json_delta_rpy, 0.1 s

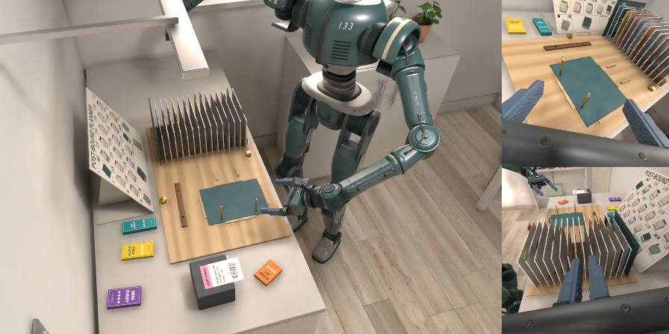R 305 -532 270, 57 73 -39, 82 -54 18, 10. L 548 146 150, 24 -85 -46, -95 -30 7, 110. Base. Camera 1266 677 1199, -53 -46 -72, -67 74 2

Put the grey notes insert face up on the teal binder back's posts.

{"right": {"position": {"x": 1.0, "y": 5.8, "z": -4.0}, "rotation": {"roll": -0.1, "pitch": 1.1, "yaw": 0.0}}}
